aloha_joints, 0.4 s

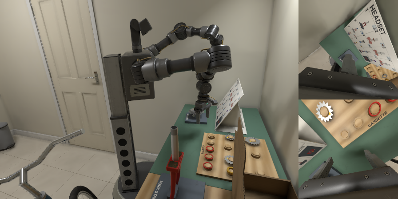R joints 102 28 -121 124 -63 -5 52, 421 -207 883, 0 0 -100, -76 -65 0, 98. L joints 124 2 -131 63 -70 48 -16, 631 140 1124, 0 0 -100, 30 -95 0, 0. Torso joints 733. Base. Camera 79 -1183 1390, 2 94 -33, 100 -5 -8
[2.162, 0.032, -2.292, 1.096, -1.229, 0.831, -0.276, 0.00, 1.780, 0.492, -2.105, 2.171, -1.108, -0.087, 0.907, 0.89, 0.733, 0.000, 0.000, 0.000]

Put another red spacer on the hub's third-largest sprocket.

[2.162, 0.034, -2.291, 1.098, -1.229, 0.830, -0.275, 0.00, 1.810, 0.777, -2.183, 2.212, -1.112, -0.121, 0.432, 0.89, 0.734, 0.000, 0.000, 0.000]
